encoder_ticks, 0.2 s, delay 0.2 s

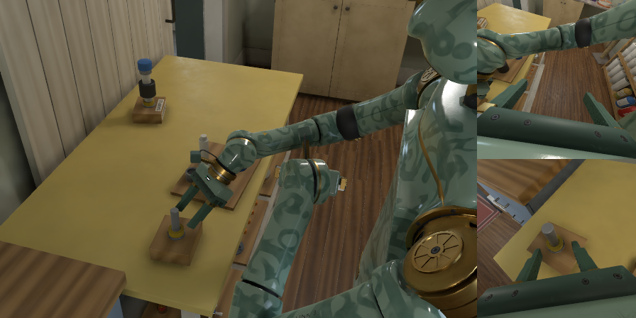R joints 42 33 -53 87 -135 50 -27, 563 -114 86, 47 54 -70, 76 -66 0, 58. L joints 52 13 -72 127 -156 76 -9, 280 -146 260, 5 -81 -58, -100 -7 0, 110. Torso joints 386. Base. Camera 183 651 894, 25 -76 -60, -95 -32 2
2526,2428,1441,3036,509,2620,1742,58,2635,2198,1234,3496,277,2914,1943,110,386,0,0,2048

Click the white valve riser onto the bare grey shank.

2488,2564,1513,3152,486,2646,1848,58,2635,2198,1234,3496,277,2914,1944,110,386,0,0,2048
